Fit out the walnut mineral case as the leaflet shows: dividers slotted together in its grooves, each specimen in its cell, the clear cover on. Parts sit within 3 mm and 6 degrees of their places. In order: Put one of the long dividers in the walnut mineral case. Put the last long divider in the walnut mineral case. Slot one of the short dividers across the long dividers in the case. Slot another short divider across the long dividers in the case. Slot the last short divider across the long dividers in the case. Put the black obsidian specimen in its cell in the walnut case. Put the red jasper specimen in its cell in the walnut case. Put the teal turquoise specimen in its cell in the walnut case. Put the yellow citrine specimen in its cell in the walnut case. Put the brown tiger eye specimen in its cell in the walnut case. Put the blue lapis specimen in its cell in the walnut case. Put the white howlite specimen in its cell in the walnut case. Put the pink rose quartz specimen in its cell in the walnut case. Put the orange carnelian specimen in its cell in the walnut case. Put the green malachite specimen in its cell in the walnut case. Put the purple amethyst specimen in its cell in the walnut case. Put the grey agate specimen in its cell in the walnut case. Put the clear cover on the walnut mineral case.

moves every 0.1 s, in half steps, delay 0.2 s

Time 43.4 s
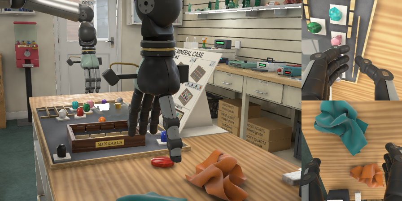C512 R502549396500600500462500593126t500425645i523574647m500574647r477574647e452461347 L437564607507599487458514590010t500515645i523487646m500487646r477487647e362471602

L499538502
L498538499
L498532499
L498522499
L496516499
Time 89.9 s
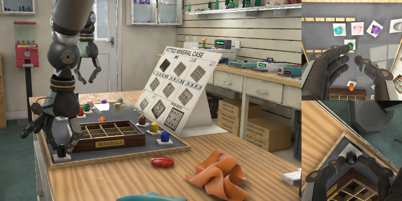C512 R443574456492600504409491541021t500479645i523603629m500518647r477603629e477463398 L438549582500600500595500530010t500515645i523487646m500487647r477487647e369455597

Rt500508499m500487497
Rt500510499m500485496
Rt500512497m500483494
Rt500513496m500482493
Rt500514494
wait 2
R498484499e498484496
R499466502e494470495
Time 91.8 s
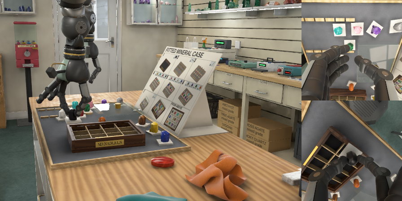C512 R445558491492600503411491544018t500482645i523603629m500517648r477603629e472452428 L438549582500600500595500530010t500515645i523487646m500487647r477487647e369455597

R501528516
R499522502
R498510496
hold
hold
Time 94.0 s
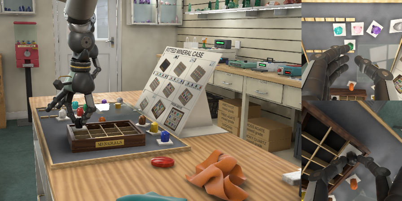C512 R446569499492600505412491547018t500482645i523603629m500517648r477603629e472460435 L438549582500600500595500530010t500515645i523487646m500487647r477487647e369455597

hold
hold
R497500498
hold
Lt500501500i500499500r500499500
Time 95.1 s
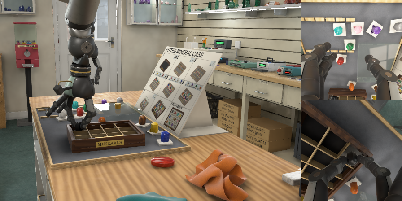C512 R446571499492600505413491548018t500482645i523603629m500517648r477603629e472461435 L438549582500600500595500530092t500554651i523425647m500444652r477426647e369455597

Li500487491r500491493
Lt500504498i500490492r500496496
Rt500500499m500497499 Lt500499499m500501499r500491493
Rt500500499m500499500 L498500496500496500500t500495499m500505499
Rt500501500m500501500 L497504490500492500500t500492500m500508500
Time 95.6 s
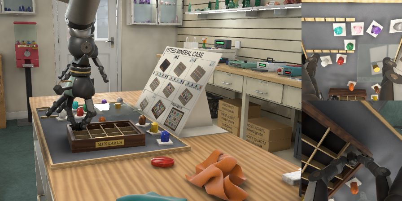C512 R446571499492600505413491548019t500481645i523603629m500517648r477603629e472461435 L438549582500600500595500530126t500575646i523399630m500427647r477405636e369455597

Rt500501500 L496508482499488502500t500491499m500509500
R500498497t500501500 L495510476499484502500t500490499m500510500
Rt500499500m500501500 L497512475500480503500t500492500m500510500
R500496497t500497500m500503500 L495514476500480503500t500493500m500510500
R500484497t500493500m500507499 L494514475499480502500t500494500m500511500
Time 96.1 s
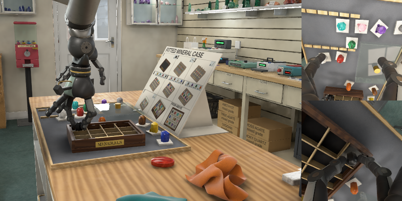C512 R446571499492600505412491548022t500480645i523603629m500519649r477603629e472461435 L438552578499600499590501543102t500562645i523397629m500442647r477399631e370456597

R500468493m500506498 L495512474499478502500t500493500m500511500
R507448478t500497499m500503498 L495512474499478502500t500493500m500511500e516502495
R517434455498502499500m500500499 L495514474499478502500t500492500m500511500
R528428428e500444422 L496512472499480502500t500492500m500512500
R535434408500500497500m500499500e499450403 L495514474498480503500t500491500m500512500
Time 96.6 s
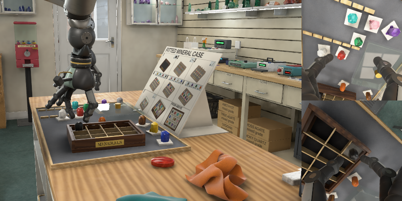C512 R448561494493600504413492548033t500474645i523603629m500525647r477603629e472454428 L437557571498600497580504560077t500553645i523397629m500458647r477399631e373458596

R538454401498500496500e498468400 L495514474499480502500t500491500m500512500
R540474399497500498500e497484402 L495514474499478502500t500491500m500505500
R538490401497500498500e496496404 L495514476499478502500t500491500m500505500
R538498401497500498500e492502406 L495514476497480500500t500491500m500504500
R538498401497500498500e486506403 L495512476497480500500t500490500m500503500
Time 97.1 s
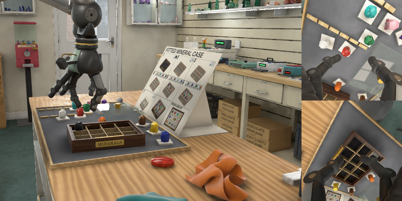C512 R459550468495600504413494548032t500474645i523603629m500524647r477603629e472446400 L436561564496600495566506575052t500541646i523397629m500471647r477399631e376460596

R540498399498500496500e479508403 L497512478499482502500t500489500
R540498399498500496500 L496508482499486502500t500492498i500502502m500512497r500499499
R540498399497500498500 L497504488499492502500t500498499i500501500m500501500r500498498
R538498401497500498500 L496502495500496500500t500497499i500500499m500498500
R538498401495500496500e464520419 L498500499i500499499r500497497
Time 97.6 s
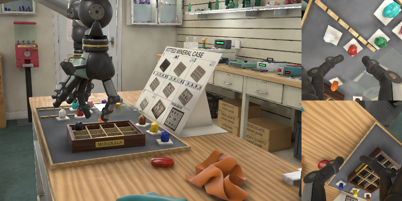C512 R470550438497600502412497548032t500474645i523603629m500524647r477603629e465449372 L435564559496600493554508584033t500529645i523399630m500478646r477400631e378462596

R537498405496502495500e460520427 Lt500498500
R535498411e460524434
R525498431497500498500
R514498458 Lr500496497
R506498482
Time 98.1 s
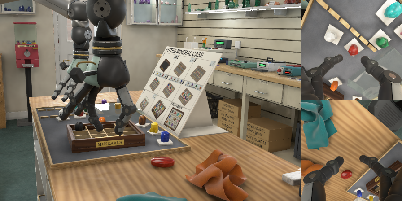C512 R479550417500600501412499548032t500474645i523603629m500524647r477603629e454456352 L435564559496600493554508584036t500528645i523397629m500474646r477400631e378462596

Lr500498498
hold
hold
hold
hold
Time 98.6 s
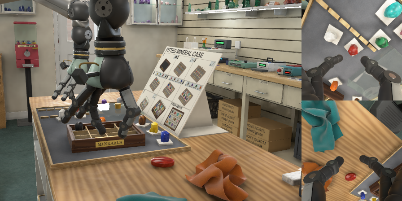C512 R480550415500600500412500548032t500474645i523603629m500524647r477603629e453457350 L435564559496600493554508584035t500528645i523397629m500474646r477397629e378462596

R497498500
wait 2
R497498500 L497512500
L497526500
L497534500
L499534502
L497528500
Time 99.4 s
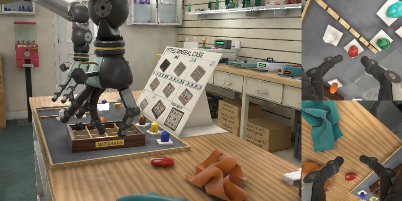C512 R480550415500600500412500548032t500474645i523603629m500524647r477603629e453457350 L435568559496600493554508584036t500528645i523397629m500474646r477397629e379465596

L498518499
R497498500 L498508499
L498502499
hold
hold
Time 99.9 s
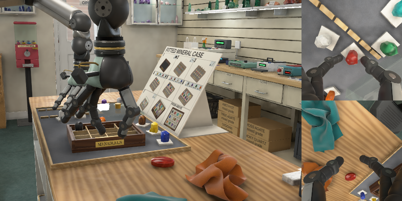C512 R480550415500600500412500548032t500474645i523603629m500524647r477603629e453457351 L435574559496600493554508584036t500528645i523397629m500474646r477397629e380467596

Lt500491500m500510500
Lm500510501
L497498500t500492500m500510500
Lt500495500m500509499
Lt500493500m500512498
Lt500490500m500513498
Lt500488499m500514497
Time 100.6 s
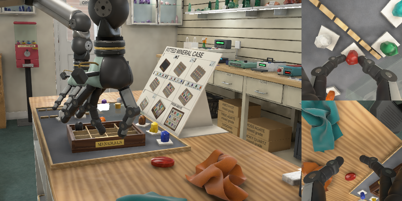C512 R480550415500600500412500548032t500474645i523603629m500524647r477603629e453457351 L435574559496600493554508584021t500521646i523397629m500482648r477397629e380467596

Lt500486496m500517494
Lt500485494
Lt500484492
hold
hold
L498484499
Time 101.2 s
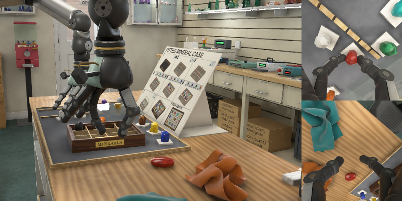C512 R480550415500600500412500548032t500474645i523603629m500524647r477603629e453457351 L435574560496600493554508584019t500518646i523397629m500481649r477397629e380467596

L498464496500502500500
L504444485500510500500
L510436470500522500500e517460485
L519440449500538500500e539456472
L525454431500550500500e556462463
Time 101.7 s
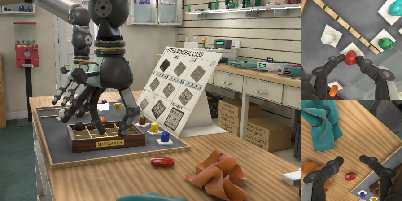C512 R480550415500600500412500548032t500474645i523603629m500524647r477603629e453457351 L436563556496600493561508579019t500516644i523397629m500479649r477397629e380462595

L528474424500556500500e568474454
L530490422500558500500e575484449
L530498422499558502500e574490446
L528500421497560500500e571488441
L528498421498560499500
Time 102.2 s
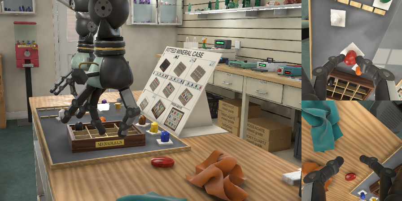C512 R480550415500600500412500548032t500474645i523603629m500524647r477603629e453457351 L444557538493600496590508543019t500516644i523397629m500479649r477397629e398454583

L528496424500558500500
L528498424500556500500
L527500425498556499500
L526500427498556499500
L524502433498552499500e540492428
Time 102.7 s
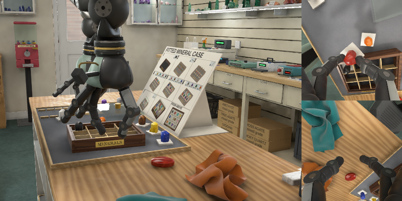C512 R480550415500600500412500548032t500474645i523603629m500524647r477603629e453457351 L452557516491600500599509489019t500516644i523397629m500479649r477397629e414452564

L517516452500536497500
L508528473500520497500
L503528490498510499500
L499522502
L498512503
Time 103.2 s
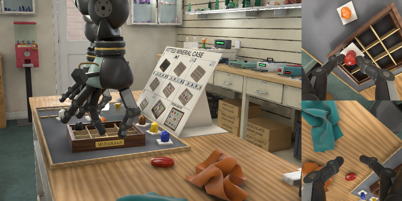C512 R480550415500600500412500548032t500474645i523603629m500524647r477603629e453457351 L457562502492600503589508454019t500516644i523397629m500479649r477397629e422453552

L497502500
hold
hold
hold
hold
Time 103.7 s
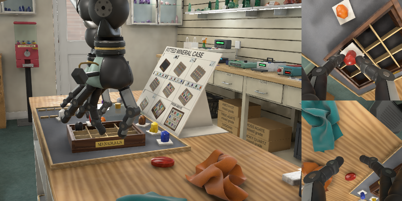C512 R480550415500600500412500548032t500474645i523603629m500524647r477603629e453457351 L457564502493600503589508454019t500516644i523397629m500479649r477397629e422454552

L496498505
hold
hold
hold
L499500502502506501500
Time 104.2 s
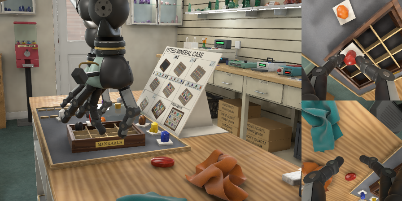C512 R480550415500600500412500548032t500474645i523603629m500524647r477603629e453457351 L457564502493600503589508454019t500516644i523397629m500479649r477397629e422454552

L499502502502510501500
L497504500
L497506500
L496510502
L496512502
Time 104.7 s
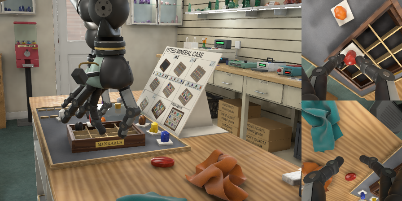C512 R480550415500600500412500548032t500474645i523603629m500524647r477603629e453457351 L457565502492600504587509451019t500516644i523397629m500479649r477397629e423455551

L497516500
L499520502
L498518503
L496514502
L496508502
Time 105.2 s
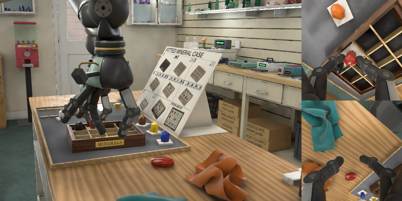C512 R480550415500600500412500548032t500474645i523603629m500524647r477603629e453457351 L457570502492600504586509451019t500516644i523397629m500479649r477397629e424458551

hold
hold
L498498503t500501500m500510497
Lt500499500m500501500
Lt500500499m500499500
Lt500499499
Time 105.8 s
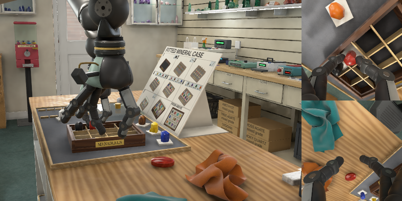C512 R480550415500600500412500548032t500474645i523603629m500524647r477603629e453457351 L457571502492600504586509451020t500518645i523397629m500480649r477397629e424459551

Lt500500499m500498500
L497496500
L496484502t500504500m500494499
L494470505t500509500m500493498
L489460521m500497498
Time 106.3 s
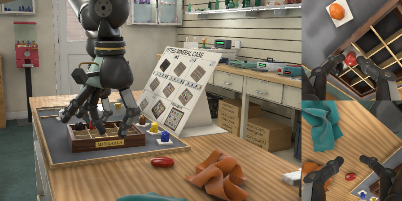C512 R480550415500600500412500548032t500474645i523603629m500524647r477603629e453457351 L457570502492600504587509451023t500519644i523397629m500478649r477397629e424458551

L480456543499498502500t500504501m500501499
L470470568499496502500m500503499e461474551
L463490588500496500500t500499500
L458498597500496500500t500499500
L457500598500496500500
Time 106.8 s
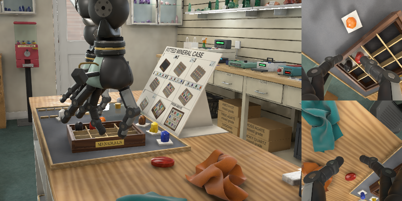C512 R480550415500600500412500548032t500474645i523603629m500524647r477603629e453457351 L453562514492600503587509452033t500526645i523397629m500475647r477397629e415451563

L457500598500496500500
L457498598500496500500e434516570
L457498598500494500500e430520568
L457500598
L457500598502496501500
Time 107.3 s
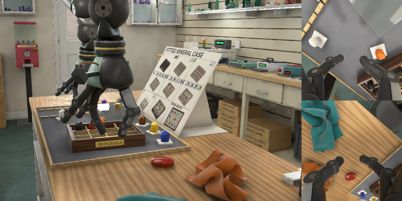C512 R480550415500600500412500548032t500474645i523603629m500524647r477603629e453457350 L442562541492600503589508456032t500525645i523397629m500476647r477397629e396453583

L459502600502494501500
L461504596
L458508597501496498500e427532540
L461508594501496498500
L463506588500496500500
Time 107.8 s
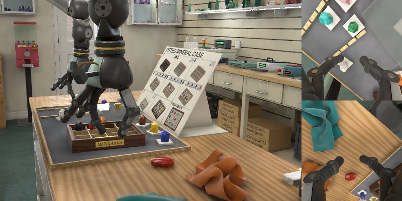C512 R480550415500600500412500548032t500474645i523603629m500524647r477603629e453457351 L430563572492600503591508460032t500525645i523397629m500476647r477397629e375458596

L473504565502496501500
L482502539
L492500517
hold
L498498499
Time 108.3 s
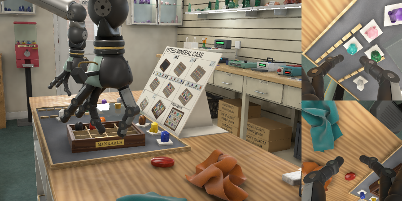C512 R480550415500600500412500548032t500474645i523603629m500524647r477603629e453457351 L424564588492600503592509463032t500525645i523397629m500476647r477397629e365461600

hold
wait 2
L500498497
hold
L498498496
hold
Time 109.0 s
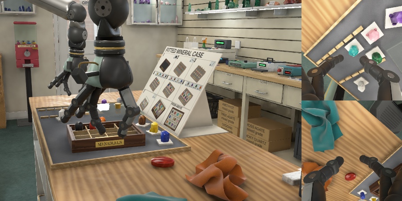C512 R480550415500600500412500548032t500474645i523603629m500524647r477603629e453457351 L424564587492600504592509463032t500525645i523397629m500476647r477397629e365461600

hold
hold
L497512500t500502500m500498500
L499526502
L500534500t500502500
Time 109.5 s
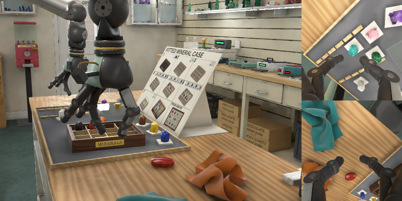C512 R480550415500600500412500548032t500474645i523603629m500524647r477603629e453457351 L424566587491600503592509463033t500526645i523397629m500475647r477397629e365461600

L500536500e509530505
L498528499
L496520499
hold
hold
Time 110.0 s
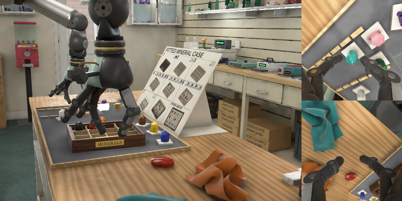C512 R480550415500600500412500548032t500474645i523603629m500524647r477603629e453457351 L425574587491600503592509463036t500527645i523397629m500474647r477397629e367467600

L498498499
hold
Lt500491500m500510500
hold
Lt500492500m500511500
hold
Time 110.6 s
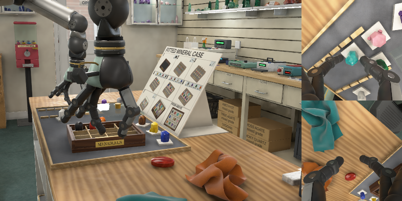C512 R480550415500600500412500548032t500474645i523603629m500524647r477603629e453457351 L424574587492600503592509463024t500522645i523397629m500480647r477397629e367467600

Lt500494499m500511498
Lt500491498m500513497
Lt500489498m500515496
Lt500487497m500516495
Lt500485495m500518493
Lt500484494
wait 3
L498484499
L500466497
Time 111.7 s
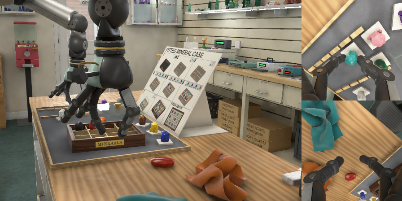C512 R480550415500600500412500548032t500474645i523603629m500524647r477603629e453457351 L424574587492600503592509463019t500519646i523397629m500482648r477397629e367467600

L509446482
L518434461
L532438436500502500500
L545454416e564466473
L549474407500502500500e581472464
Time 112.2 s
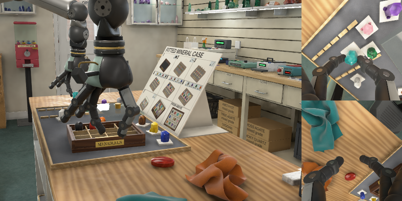C512 R479550415500600500412500548032t500474645i523603629m500524647r477603629e453457351 L429560579492600503592508462019t500518646i523397629m500482649r477397629e369461598

L552490403500504500500
L550498402
L549498404498502499500
L549498407498502499500
L550500405498504499500e582498439
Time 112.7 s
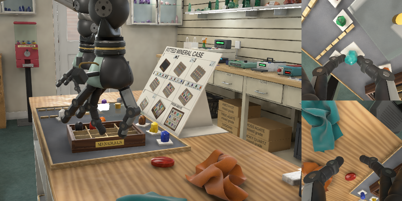C512 R480550415500600500412500548032t500474645i523603629m500524647r477603629e453457351 L443557552492600504591509460019t500518646i523397629m500482649r477397629e391457588

L552500403e580496433
L550498405500502500500
L549498404500502500500e568492421
L547498405500504497500e561484413
L548498411e555492416
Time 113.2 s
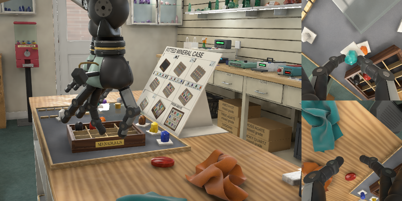C512 R480550415500600500412500548032t500474645i523603629m500524647r477603629e453457351 L457558525492600503590509458018t500518646i523397629m500482649r477397629e412456569

L543502417498502499500
L531516440
L516528467
L506528489
L498522499
